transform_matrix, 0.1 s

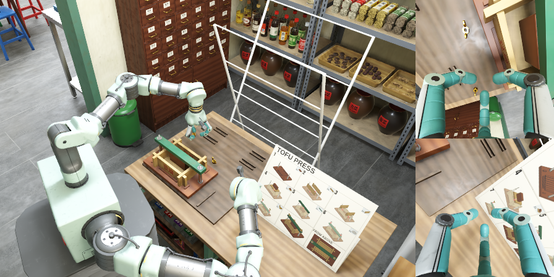R 571 -166 164, 45 34 -83, 67 -74 5, 29, tips 0 -22 146, 19 11 147, -19 11 147. L 574 263 129, -1 -2 -100, -91 -40 2, 32, tips 0 24 132, 21 -12 133, -21 -12 132. Base. Camera 17 -775 1243, 37 62 -69, 86 -51 1
right matrix: 0.596 0.668 0.446 0.571 0.575 -0.742 0.344 -0.166 0.561 0.051 -0.826 0.164; gripper: 0.029; thumb: 0.000 -0.022 0.146; index: 0.019 0.011 0.147; middle: -0.019 0.011 0.147
left matrix: 0.404 -0.915 -0.013 0.574 -0.915 -0.404 -0.022 0.263 0.014 0.021 -1.000 0.129; gripper: 0.032; thumb: 0.000 0.024 0.132; index: 0.021 -0.012 0.133; middle: -0.021 -0.012 0.132
base: 0.000 0.000 0.000

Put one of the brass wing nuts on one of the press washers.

right matrix: 0.595 0.668 0.447 0.572 0.574 -0.743 0.345 -0.166 0.562 0.051 -0.826 0.164; index: 0.020 0.011 0.146; middle: -0.019 0.010 0.146
left matrix: 0.606 -0.795 -0.002 0.606 -0.795 -0.606 -0.008 0.335 0.005 0.007 -1.000 0.096
